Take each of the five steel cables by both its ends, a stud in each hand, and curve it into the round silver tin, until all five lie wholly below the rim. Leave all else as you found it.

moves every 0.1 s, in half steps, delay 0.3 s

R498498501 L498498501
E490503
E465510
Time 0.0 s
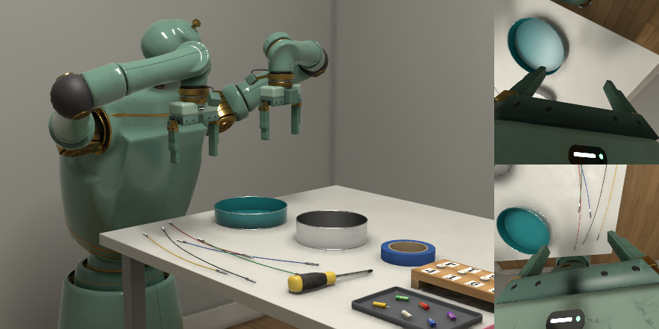C511 R473586705500600500433500426110e414544666 L524582768501600500567499574110e550538836

E432520
R501500502 L501500502 E402529
E384534
E384534
E401529
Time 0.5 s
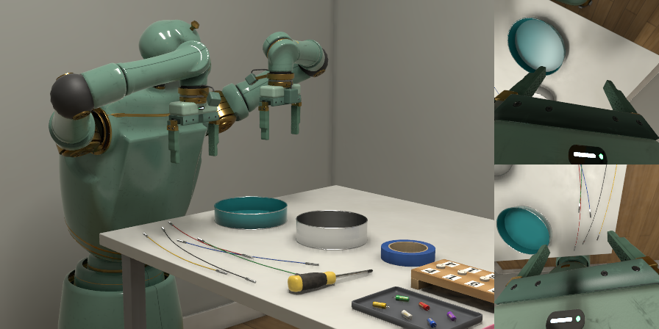C511 R473586706499600500433500426110e414544666 L524582768501600500567499574110e550538836

E433520
hold
hold
hold
hold
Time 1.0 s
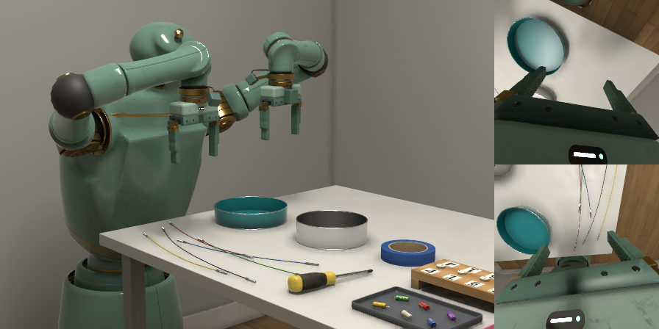C511 R474586706499600500433500426110e414544666 L525582769501600500567499574110e550538836

hold
hold
R508498486498500499500 L489498487498514499500
R520500470498500496500 L476500470498530499500
R537502450495500492500 L463504448498552499500
R548506433492498490500 L453508430497570498500
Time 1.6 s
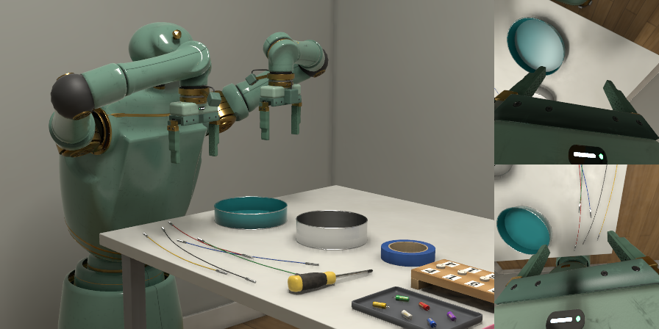C511 R474586704500600499433499426110e414544666 L524582767501600500570500571110e550538835

R554510427492498490500 L448514423497576498500
R555514426492500490476 L445518424496578500476
R557518427490500489500e508506498 L444520425496578500500e496544400
R558520425490498489460 L445524424493580500460
R558522425490498489461e524524498 L446528422495580501461
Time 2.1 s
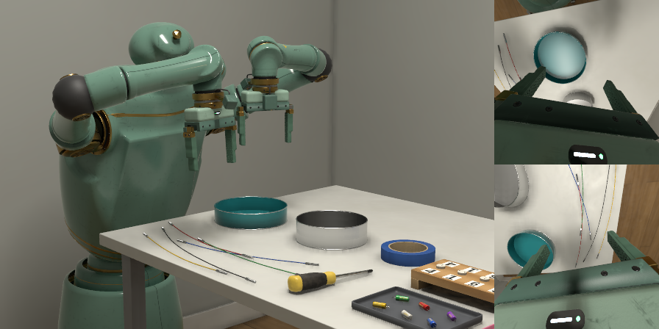C511 R487588687507600494433500426089e416546666 L511585749501600497599499516095e550541811

R558526425490500489464 L447532425495578501463
R558528425490500489500 L447532425495578501500
R558526425491498488500 L447532425494580503500
R560528426491498488500 L449534426495580504500e453574422
R558528425490500489500 L450536427496578502500e442574424
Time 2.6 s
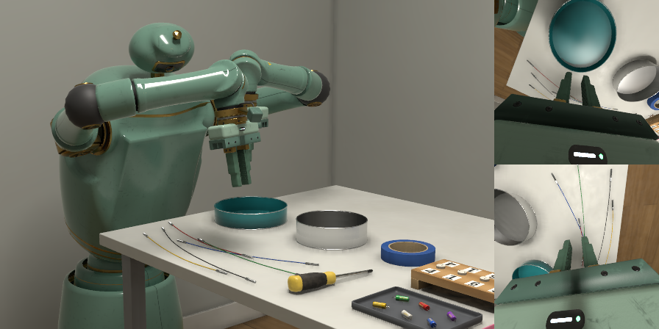C511 R503595666515598486434499425020e423551666 L496593728496600495583500444020e544557785

R560528426490500489500 L450536427496580502500e433570428
R558528430491498488497 L451534429495580504500e430554438
R554528436489498487497 L457534435495582504500e433536449
R547528444489500487500e534524513 L463534444496586502500e437516458
R538534455488500488500e524522510 L471538458498590503500e445510468
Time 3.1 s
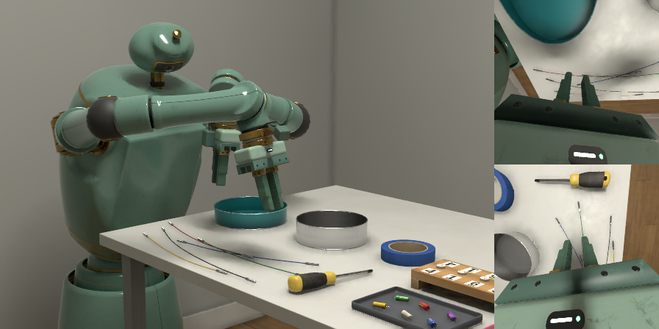C511 R519604646524595479435500424019e434558669 L482603708489599499521501402020e528574765

R528540468488500488500 L481544470500590504500e453510477
R520548482489498487500 L492554482500590504500e465518484
R511552493491498488500 L500556493498586503500e475522488
R505542499492500490500 L503544499499566502500e482520494
R503526502495500492500 L502528501500546500500e489508496
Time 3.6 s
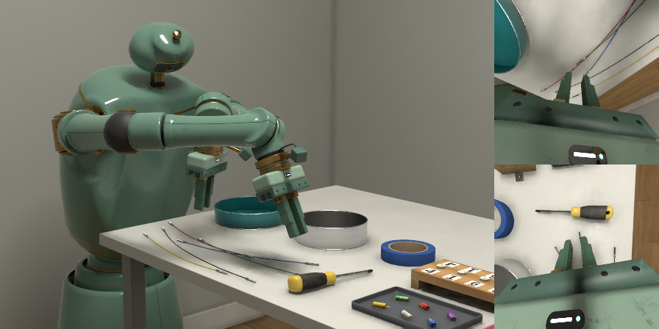C511 R528614635534589471435500424017e439566670 L476615697488599510440501420020e513578756

R501512503 L500512500500524500500e495500497
R499504502
L502498501
hold
hold
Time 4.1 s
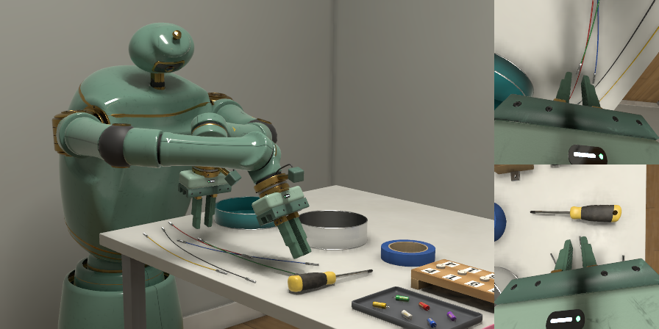C511 R529622634539586468436500423017e437570668 L476622697491599514415500447020e510580755

hold
R497506501500502500500 L499506502498502499500
R493518500501506503500 L498518503497504498500
R490528501501510503500 L498526503
R493526500501508503500 L499526502497502498500
R495520501502506501500 L496522502497502498500
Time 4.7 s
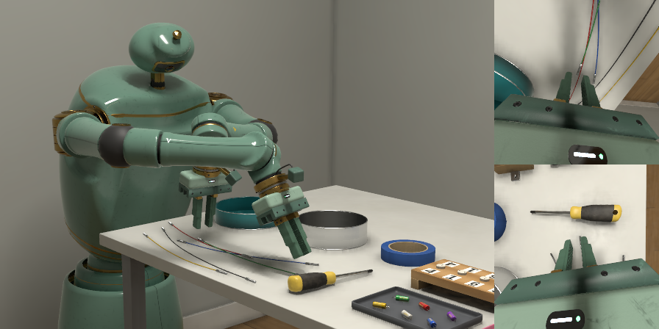C511 R529623634538587468435500424017e437571669 L476623697492599513415500448020e511582755

R496518502502504501500 L496516502
R497514501 L499512502
R498508499500502500500 L500508500
R498506499 L500506500
R499504502 L499504502
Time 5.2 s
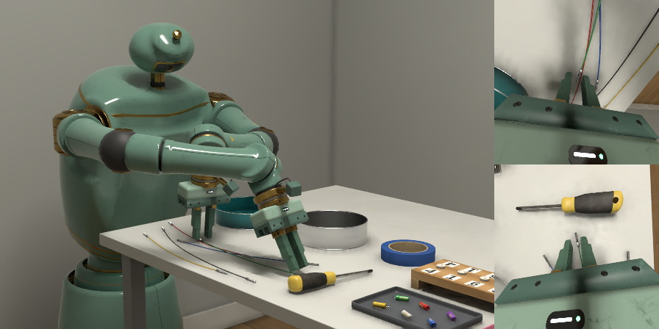C511 R527629635534588467430500428017e438574669 L476629697493599512414500449020e511587756

R499504502
R500504500 L499502502
hold
hold
R501504498
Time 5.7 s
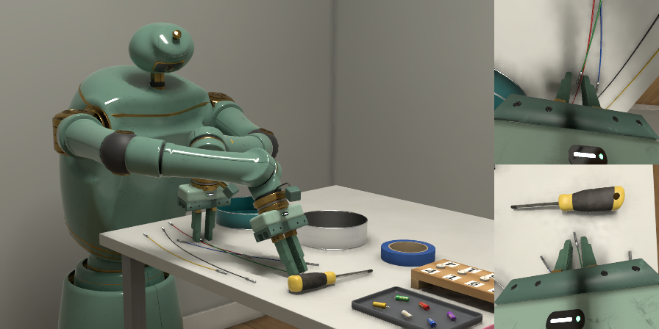C511 R527631634534588466430500429017e438574669 L476630697494599511414500449020e511587756

R503504495
R506504494500500500483 L499502502500500500480
R505502496
hold
R500502500
R500504500
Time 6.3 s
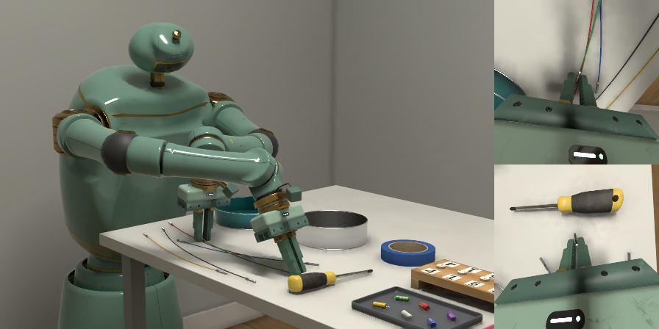C511 R528631634534588466430500429004e439574669 L476630697494599511414500449004e511587756

hold
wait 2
R499484502 L500482500
R498462503500502500500 L502460501
R494430506500514500500 L507430511500496500500
R485414510501530503500 L514414524500492500500
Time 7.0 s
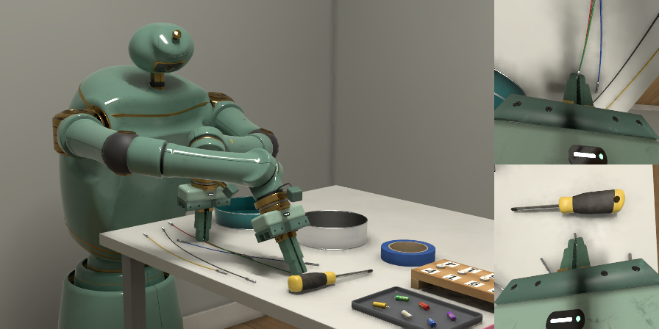C511 R528630634534588466430500429004e439574669 L476629697493599511414500449004e511586756

R474426517500552504500 L523426544500486500500
R462452524500574504500 L530450559502482501500
R456472527500584504500 L536472565503480502500
R455484534500586504500 L539486564502478501500
R454492538500586504500 L542494562502478501500
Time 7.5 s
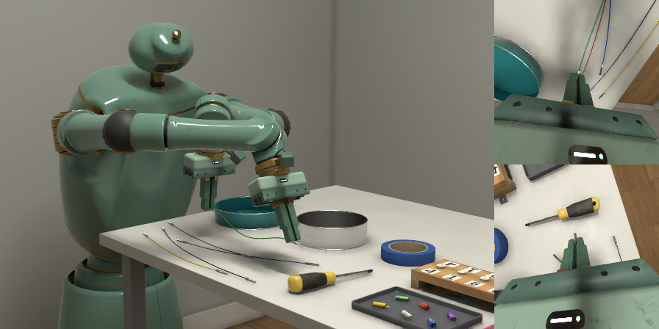C511 R523612637518588456408499461004e441561672 L481611706493599510419500441004e523573761

R456498544500586504500 L544496556502480501500
R457500549502586504500 L546498548502478501500
R460500556502586504500 L548500540502478501500
R466498561502586504500 L552500533502480501500
R470498566502584504500 L554500527502480501500e532506544
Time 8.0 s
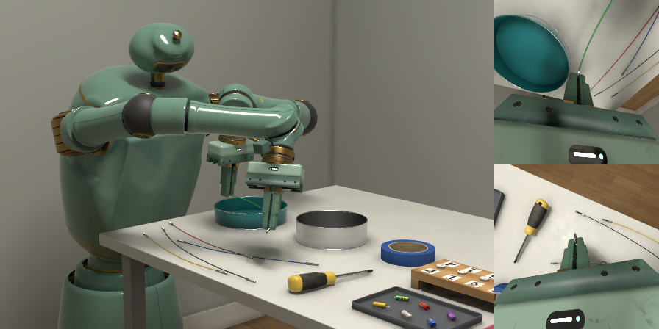C511 R511610647478588457408496539004e450556680 L493609721490599508433499426004e539570775

R476500569502584504500 L552498521500478500500e527506541
R483500571503584502500 L553498517500478500500
R492500577505586503500 L556500512500480500500
R498500578505586503500 L557500506500480500500
R507500576503584502500 L556500500500480500500
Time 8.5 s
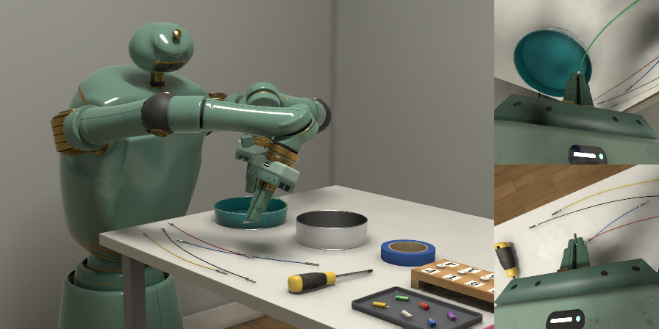C511 R504610665454588487464494593004e458557688 L507609728487599506449498414004e548571788

R514498575504584500500 L555498497500478500500
R523500576504584500500 L554498495500478500500
R531500574504582500500 L555498493500480500500
R540498570504582500500 L554500490500480500500
R548498565505582499500 L553500485499480502500
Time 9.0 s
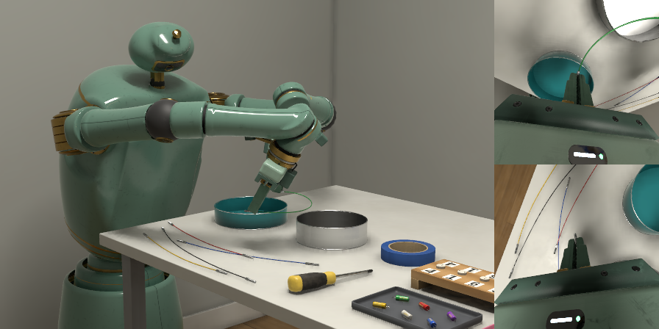C511 R507610686459587527542492590004e458562687 L523609728485599503468498405004e552571795

R554498557505584499500e481560477 L552498479499480502500
R558498548505584496500 L549498476499480502500
R564498540505586496500 L548498470499478502500
R568496531505586496500 L545498466499478502500
R568498522503584495500 L541498462499480502500
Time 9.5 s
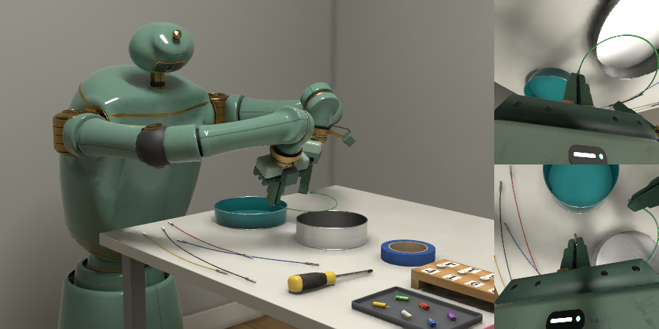C511 R520610702491586550593490535004e454576681 L538610723483598500486498401004e552571794

R566498513503582495500 L536496459499480502500
R553498505503566495500 L527496465498484499500
R537498501502544497500e505528515 L516498477498490499500
R519498499501522498500 L506498490498494499500
hold
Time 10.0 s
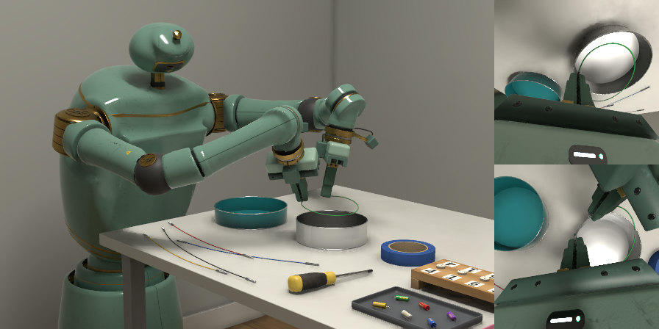C511 R537610708530585544592487463004e453590682 L549609713481598497505498400004e547570785

L500498500
hold
hold
hold
hold
R499498502
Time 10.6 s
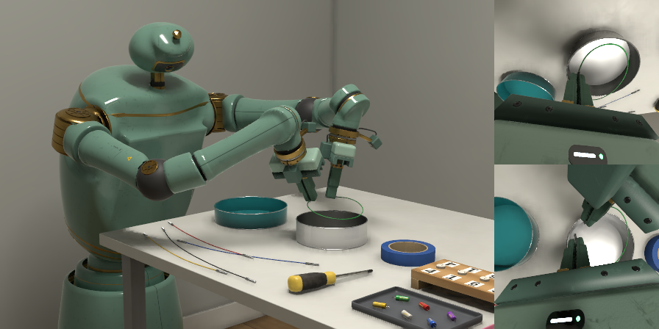C511 R540610707535584541588486454004e454592684 L550609712481598496508497400004e546570784

R498498503 L496496502
hold
R497498501 L499498502
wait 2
R498508499 L498508496
R499520497 L497520494
R502532492 L500532488
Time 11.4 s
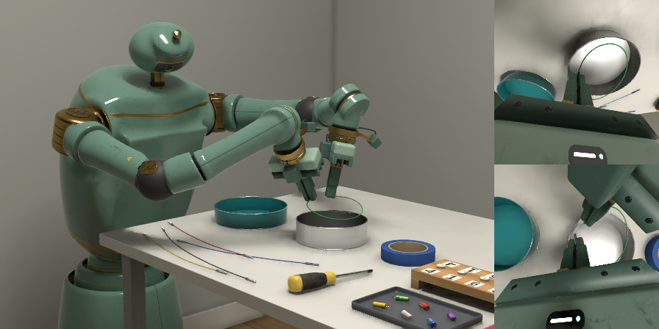C511 R539610708535584541588486454004e454592684 L550609712481598496508497400004e546570784

R504542489 L504542486
R503546490498496499500 L503546490501506498500
R500546493499488497500 L505546496501514498500
R497538494501480498500 L507538500500520500500
R493530491500476500500 L510530503498524499500
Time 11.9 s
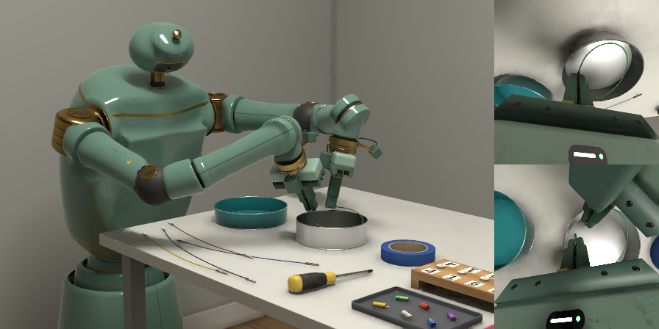C511 R540618706534584542588486455004e453596684 L550617709481598497507498400004e544575781

R494516494500480500500 L507516504498520499500
R497504498500486500510 L503506502500514500510
R497500498498494499508 L500500500500508500508
hold
R500498500500500500500
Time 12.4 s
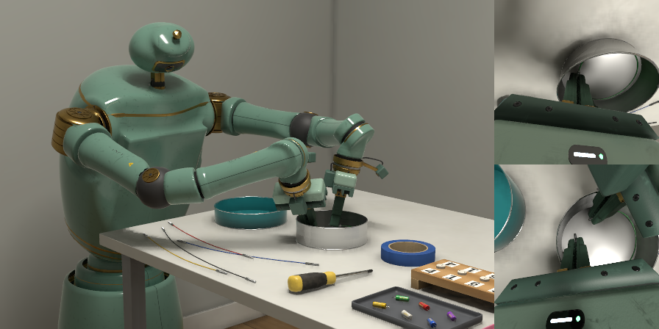C511 R539627704527584548595486471005e454595685 L552626709481598500489498401005e541579778

hold
R499498502
hold
hold
hold
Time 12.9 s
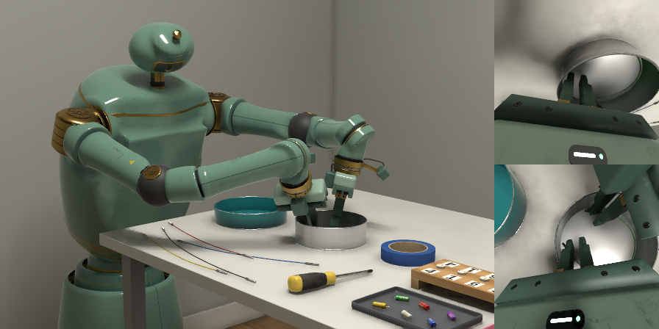C511 R539627704526584548595486473012e454595685 L552626709481598501486498401012e541579778

R500486500 L498488499
R503470499 L498474496
R500446500500498500500 L495450497
R491430499499492502500 L485434503500502500500
R462438489499468502500 L449442516500508500500
R430458477496442502500 L409462532502514501500
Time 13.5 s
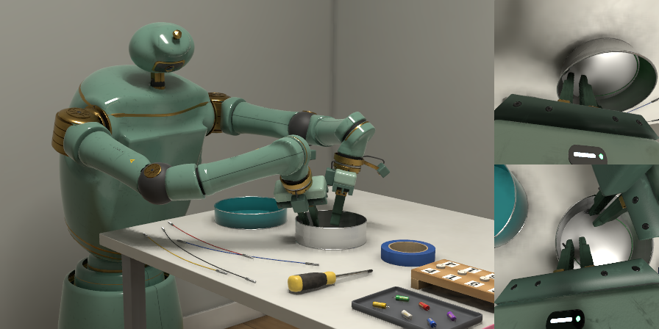C511 R539622703526584548595486473012e455591685 L552622709480598501487498401012e541576777

R416480462496422502500 L391482540502518501500
R413492454496410502500 L385494541502522501500
R418498447496408502500 L387500538502522504500
R420500443495406501503 L388500536504522505503
R423498438495404501500 L392500534502524504500
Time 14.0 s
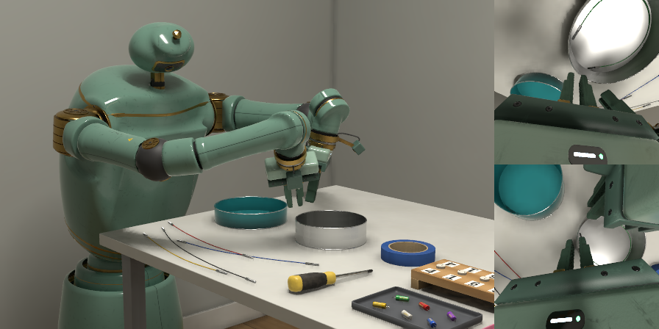C511 R525611697500586552597487521012e455575681 L532611715482598502475498403012e547573785

R426498436493404500500 L394498530502524504500
R433500437494404499500 L398498528502522504500
R437502437494402499503 L396498527503524502503
R450500447494400499500e465466477 L397500525503524502500
R464500458495400497500e466472475 L400500525501524503500
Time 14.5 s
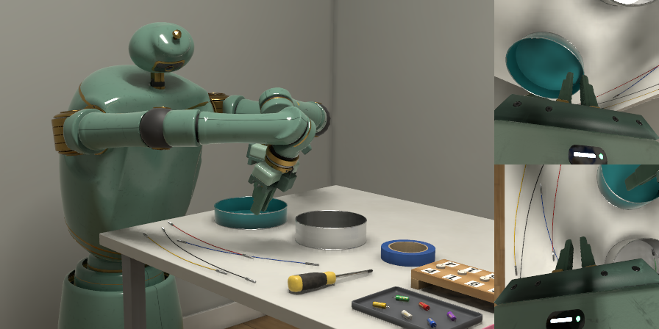C511 R504611680462588529545490589015e455561683 L503611724481598508455499411015e545573783

R483500474495398497500e464476479 L397500525501524503500
R496498486496400495500 L398498524502524501500
R505500491499400495500 L406498521502524501500
R509502493500402496500 L417500519502524504500
R511506493500400496500 L431506515502524504500
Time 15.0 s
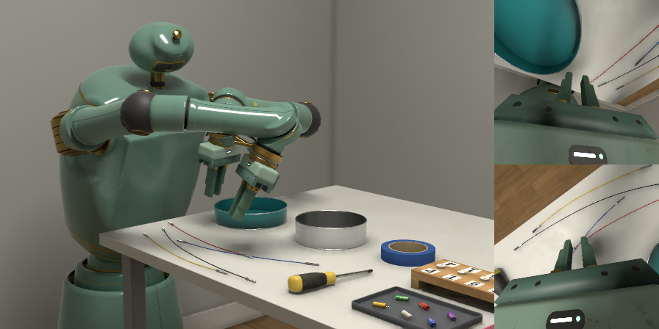C511 R495611668458589483452494588018e445553677 L475611730483598514436499423018e535571771

R511512493501402494500 L447512511502524501500
R513522494503402495500 L464520506502524501500
R515530495505402496500e436530462 L477528503502524501500
R515538495505402496500e438544464 L494534499502522501500
R513540494504406498500 L505536496502522501500
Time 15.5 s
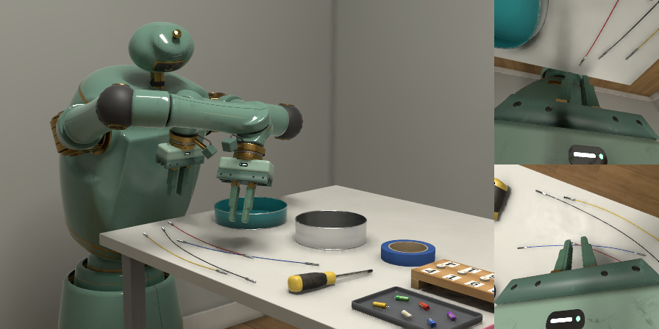C511 R498613666492591458401497512018e431552669 L456613734485597519420500440018e524573762

R509532496504428498500 L506530497500518500500
R507520500503452499500 L505520499500512500500
R503510499503476499500 L503508499
hold
R500500500500500500500
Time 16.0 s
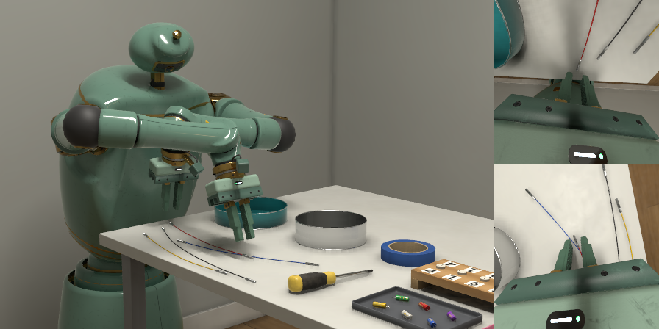C511 R502623665525592470424500435018e418561662 L456622734489597523410500456018e522581761

hold
R499500502 L500502500
R497510501500498500500 L498512499
R497520498500496500500 L498522496e496528502
R498522499498496499500 L498522496
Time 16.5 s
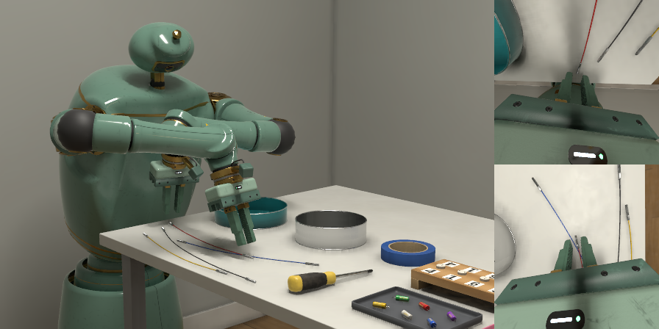C511 R502624665527592472428500431018e417561662 L456623733489597524410500457018e522581761

R498520499498496499500 L499520497
R497516501 L498516499
R498512499500498500500 L498512499497500501500
R500506500 L499506502
R500502500 L502504501
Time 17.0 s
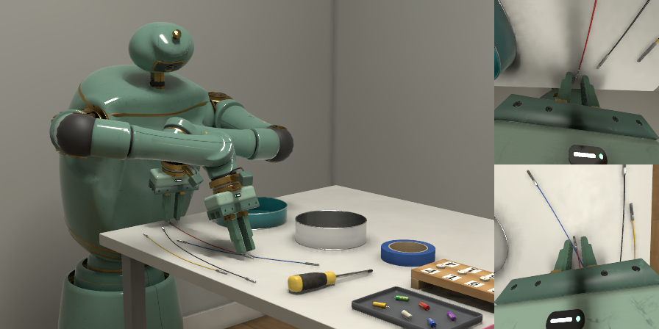C511 R502629664528592473431500428018e417564662 L456628733489597524410500457018e521587761

R500504500 L500502500
hold
hold
L500500500
L500504500
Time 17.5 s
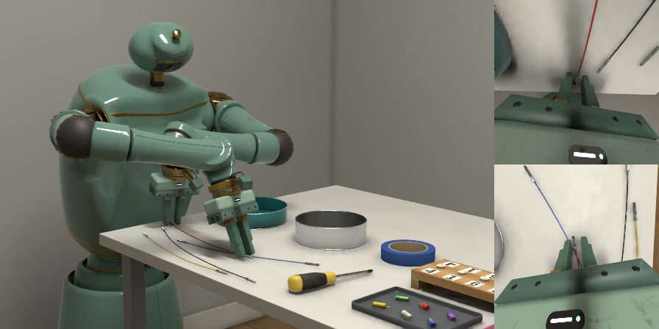C511 R502630664528592473431500428018e417565661 L456630732489597523410500457018e521588762

R500502500500500500482 L500504500500500500482
hold
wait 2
L499502502
hold
hold
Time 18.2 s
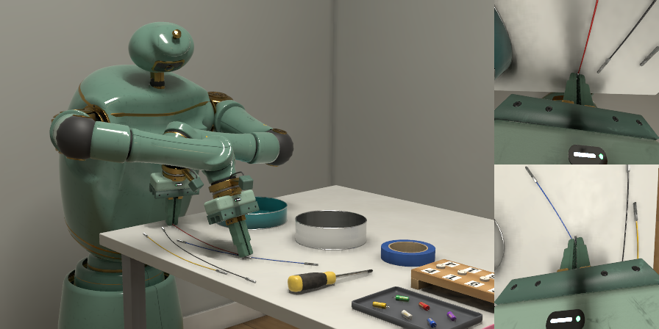C511 R502630664529592473431500427004e417565661 L456630732489597523409500457004e521588762

hold
R497484501 L500482500
R499460502499504502500 L502456501
R501430498499518502500 L514426504500494500500
R502414497499536502500 L529412510502488501500
R503428495499560502500 L551426516502478501500
R503454495501580503500 L568452519503470499500
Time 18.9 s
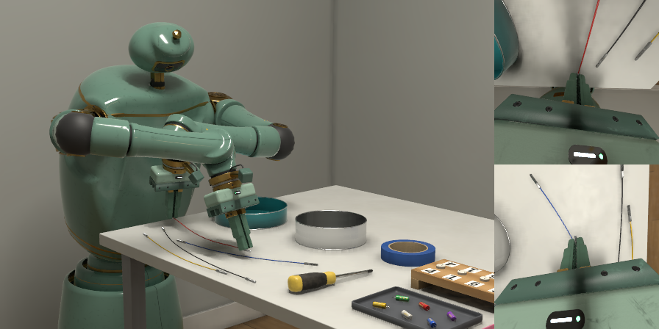C511 R502622664527592471427500432004e417560662 L457621732489597522410500456004e523580761

R505478496500588504500 L577476520503466499500e564486554
R503490499500590504500 L578488518500466500500
R500494504498592503500 L578496513500466500500
R499496513500592504500 L578498509501466498500
R499498521501590503500 L579500504501466498500
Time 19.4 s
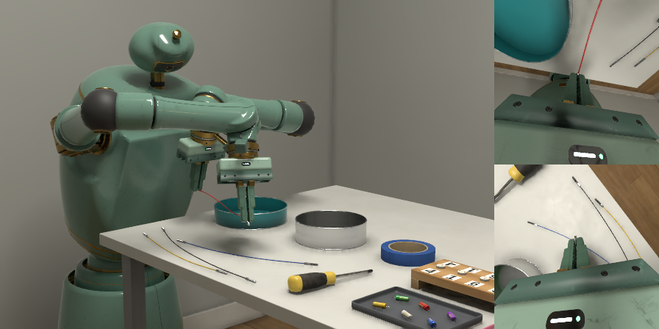C511 R503611663498592462400497498004e432552670 L475609737482597519425499433004e538571774

R502500529501590503500 L581500497500466500500
R505500535502588504500 L579500491500468500500
R508500542502588504500 L580500487500468500500
R513498545502590501500 L578500481501466498500
R520498549502590501500 L576498477501466498500
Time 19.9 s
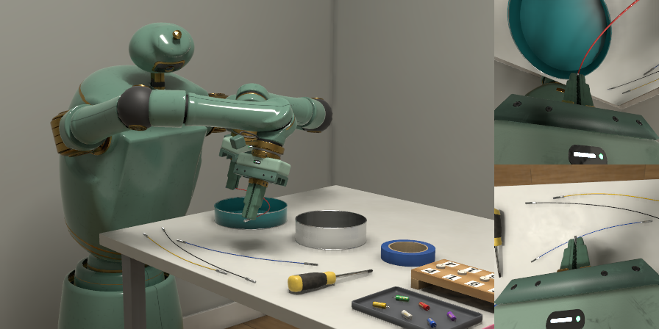C511 R503611669467592478435494576004e449553680 L497609737477596512451499413004e549571790

R525500552504588500500 L571498474500468500500
R531498553504588500500e527538518 L572500473500466500500
R537498552504588500500e522538513 L569500469498466499500
R543500553504588500500e513532510 L569498466498468499500
R547500553503588499500 L562498465500468500500
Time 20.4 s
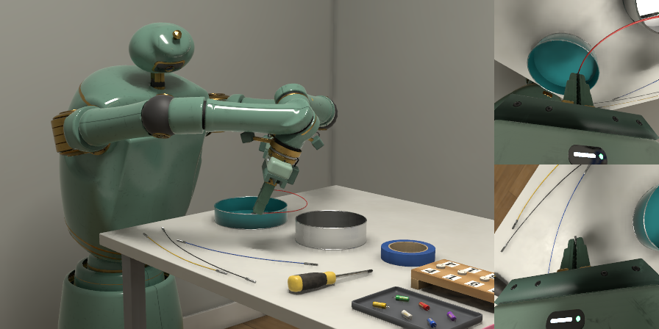C511 R509610683462592513515492599004e459560688 L518609731473596506481500402004e552571796

R551498548503588499500 L556498463500466500500
R554498543504590498500 L550500458498466499500
R555498537502590497500 L546500457497468501500
R557496529502590497500 L541498454499466502500
R556496524502586497500 L535498456500468500500
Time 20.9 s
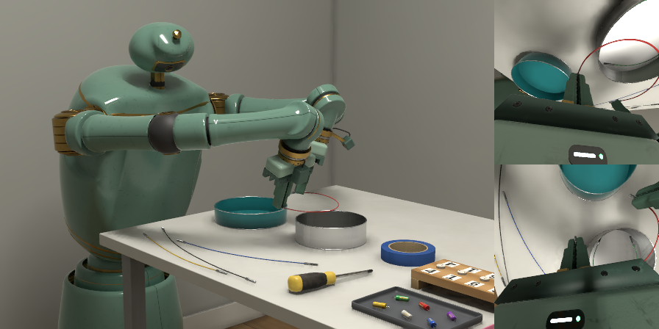C511 R523611696485591540584490554004e460569687 L536609720472596497512500401004e551570794

R543498514500568496500 L523498465498476499500
R528496507500546496500 L512500475498482499500
R514496504499522497500
L498498496
R501498503501502498500
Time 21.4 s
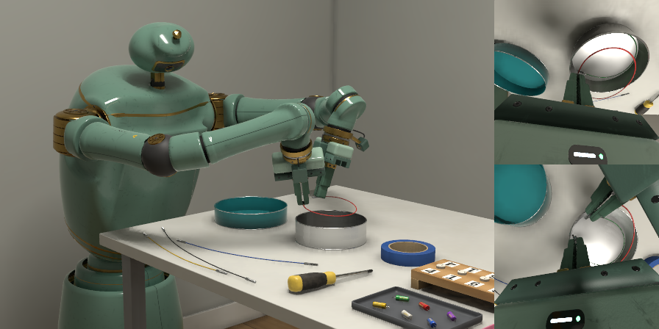C511 R535611702516590540599488488004e457580684 L544609710473596490537500407004e548569787

R499498502
hold
hold
R500508500 L500508500
R502520497499498502500 L504520498
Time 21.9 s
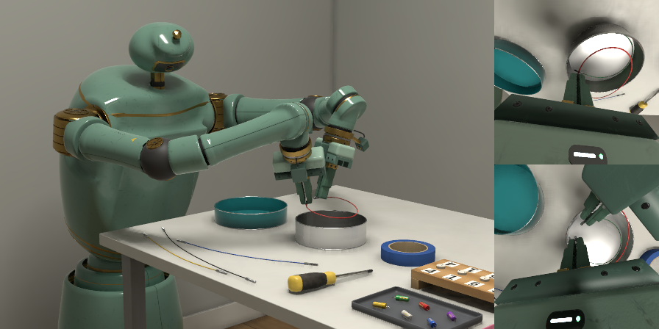C511 R536611702518590540598487485004e456580684 L544609710473596489538500407004e547569787

R507532492 L509534493498498499500
R510540492 L510540492498500499500
R504544493500494500500 L509544496500506500500
R500542493500486500500 L506542501500514500500
R498536492498480499500 L506536506498520499500
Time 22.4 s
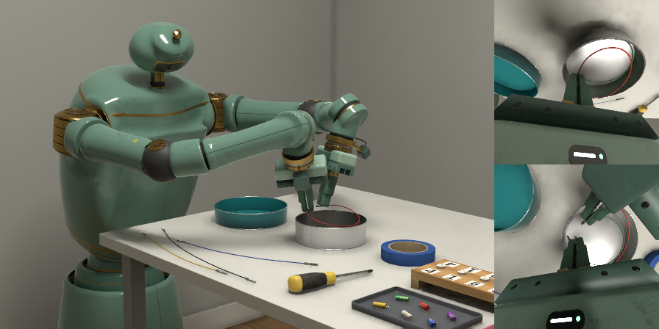C511 R538617701517590540598488486004e457583685 L546616709473596489538500407004e547574786

R498528492498476499500 L508528507498524499500
R499516495498480499500 L507516504500520500500
R499504495500488500510 L503506502500514500510
R498500496500494500508 L499500502500506500508
hold
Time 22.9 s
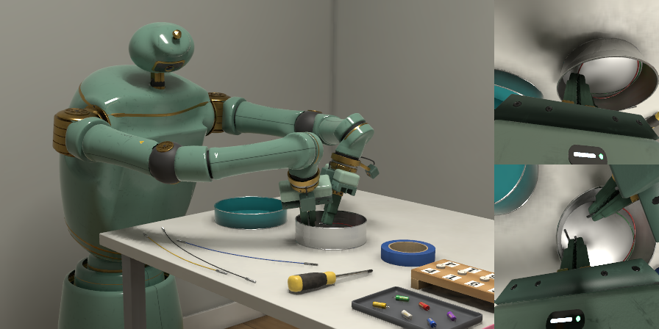C511 R537627699510590542599488503004e461583689 L548625709471596493521500402004e545579783

R499498502
hold
hold
hold
R502488501 L499488497
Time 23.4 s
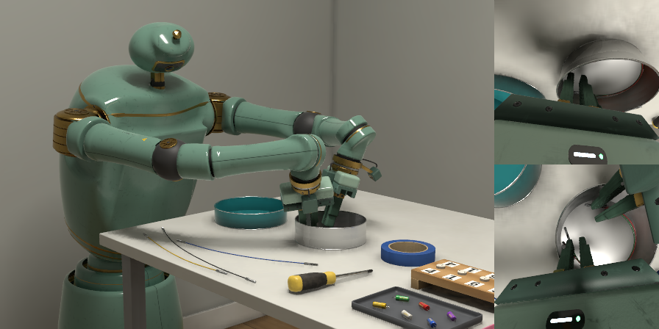C511 R537627698509590542599488506012e462582690 L548625709471596494518500402012e545579783

R503472502 L498472496
R498448503500498500500 L493452500
R484432504500494500500 L483436509498502499500
R444438497499474502500e469482461 L451444532499506497500
R404458485501450503500 L418462552502510497500
R395480466502430504500 L407482556501514498500
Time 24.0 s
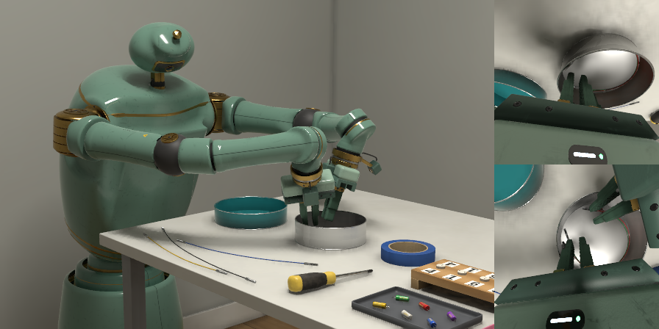C511 R537619698508590543599488507012e461576689 L547618709471596494518499402012e545574783

R401494447501418505500 L405494551501516498500
R415500431503414506500 L404500541501518498500
R422500419503410506500 L400500532500518496500
R434498415499408506500 L396500523500518496500
R443498411497406505504 L390500514501518498504
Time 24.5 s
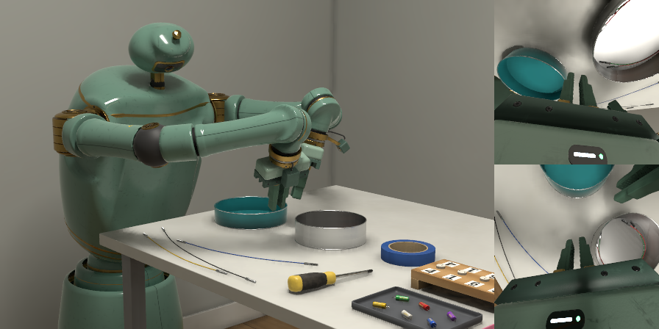C511 R514611689481590540579490560012e453568680 L525611721475597496507498400012e552573794

R458498410497406505500 L386500505499518497500
R468498409495404504500 L382500496499520497506
R479498418494406503500 L377498488499518497500
R488498433494408503500 L375498480498518496500
R498498452494412503500 L378500475498518496500
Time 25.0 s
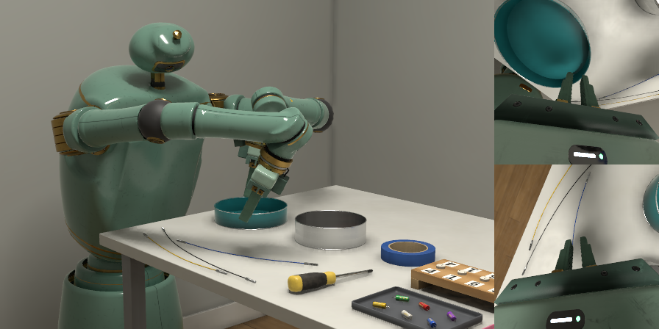C511 R499611665454588510506492600016e456558685 L496611725479598500490497401018e546570784

R508498470493414500503e460480469 L380500471498516496500
R518498481493408500500e452484467 L386500465498516496500
R527496490494402499500 L400498462497518498500
R540498496494400499500 L427500462497520498500
R549500499493402496500 L460502462495520497500
